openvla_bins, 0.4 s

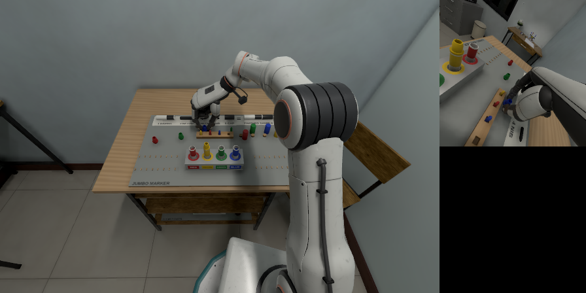R -64 -93 820, -8 64 77, -100 -1 -9, 0, tips 30 50 178, 30 86 179, 8 51 102, -13 47 96, -28 48 88. Camera 1435, 0 -63 -78

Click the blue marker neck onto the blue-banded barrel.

128 128 128 128 128 128 0 127 134 126 128 124 128 128 128 128 128 128 128 128 128 128
